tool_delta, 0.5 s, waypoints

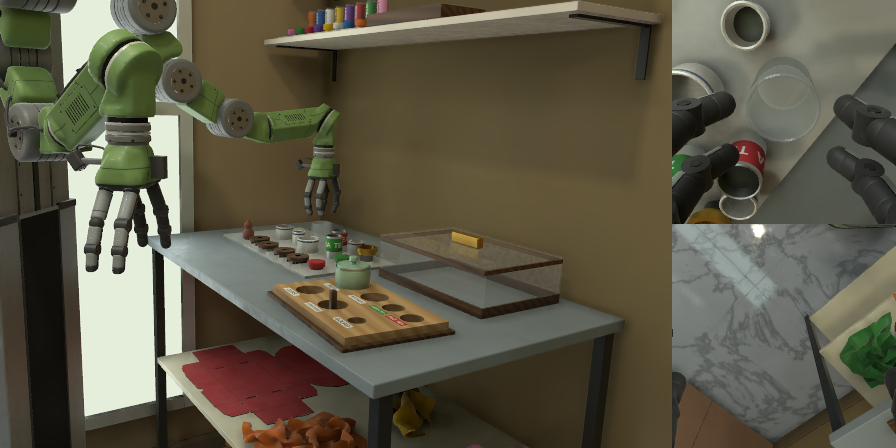R -280 219 881, 0 100 0, 16 0 99, 126, tips 18 -74 147, 18 74 147, -18 74 147, -18 -74 147. L -30 317 1822, 0 100 0, 46 0 89, 57, tips 18 37 147, 18 -37 147, -18 -37 147, -18 36 147. Base. Camera 429, 1 19 98, 100 -3 0

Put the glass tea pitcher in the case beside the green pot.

R500500500500500500500 L499499542t500500500i500500500m500500500r500500500 B500500500
